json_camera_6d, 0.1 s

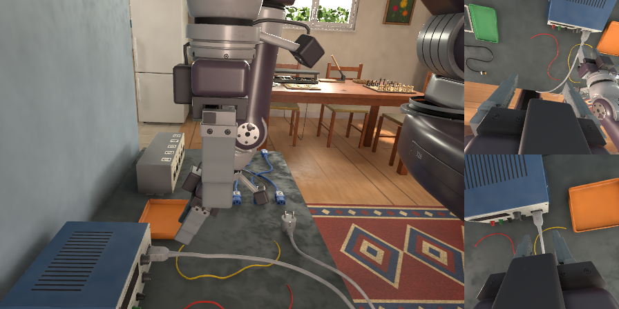R -87 137 572, -49 81 31, -3 -37 93, 44. L -15 19 340, -4 93 37, -1 -37 93, 94. Camera 444, 4 -93 -37
{"right": {"position": [-0.087, 0.137, 0.572], "rotation": [-0.870, -0.446, -0.210, -0.032, -0.375, 0.927], "gripper": 0.044}, "left": {"position": [-0.015, 0.019, 0.340], "rotation": [-0.999, -0.035, -0.023, -0.009, -0.371, 0.928], "gripper": 0.094}}

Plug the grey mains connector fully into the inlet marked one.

{"right": {"position": [-0.107, 0.158, 0.576], "rotation": [-0.869, -0.450, -0.208, -0.026, -0.377, 0.926], "gripper": 0.044}, "left": {"position": [-0.015, 0.019, 0.340], "rotation": [-0.999, -0.036, -0.024, -0.009, -0.372, 0.928], "gripper": 0.094}}
